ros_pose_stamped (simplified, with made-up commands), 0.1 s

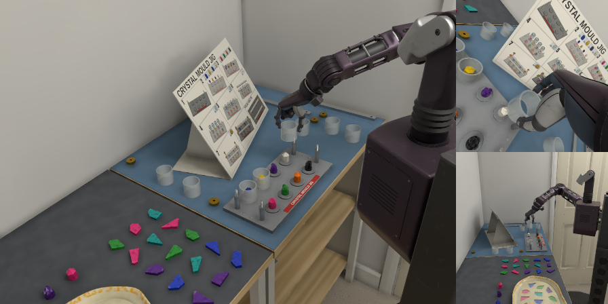R 493 0 132, 1 -1 -100, 76 65 0, 28, tips 13 12 104, 13 66 106, 5 38 52, -9 35 47, -18 35 43. Base. Camera -375 555 759, 76 -32 -57, -42 -90 -6
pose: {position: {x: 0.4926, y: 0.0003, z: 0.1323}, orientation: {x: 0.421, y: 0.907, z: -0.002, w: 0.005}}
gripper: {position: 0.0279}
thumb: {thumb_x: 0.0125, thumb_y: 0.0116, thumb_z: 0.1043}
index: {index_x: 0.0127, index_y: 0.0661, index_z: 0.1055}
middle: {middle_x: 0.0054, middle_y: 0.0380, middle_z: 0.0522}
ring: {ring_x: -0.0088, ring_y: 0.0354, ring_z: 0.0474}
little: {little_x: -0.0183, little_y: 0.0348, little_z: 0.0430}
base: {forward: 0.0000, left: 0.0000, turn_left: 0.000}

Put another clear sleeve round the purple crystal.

pose: {position: {x: 0.4707, y: 0.0490, z: 0.1305}, orientation: {x: 0.387, y: 0.922, z: 0.003, w: 0.003}}
gripper: {position: 0.0126}
thumb: {thumb_x: 0.0128, thumb_y: 0.0212, thumb_z: 0.1034}
index: {index_x: 0.0136, index_y: 0.0567, index_z: 0.1045}
middle: {middle_x: 0.0054, middle_y: 0.0380, middle_z: 0.0521}
ring: {ring_x: -0.0089, ring_y: 0.0356, ring_z: 0.0471}
little: {little_x: -0.0180, little_y: 0.0349, little_z: 0.0431}
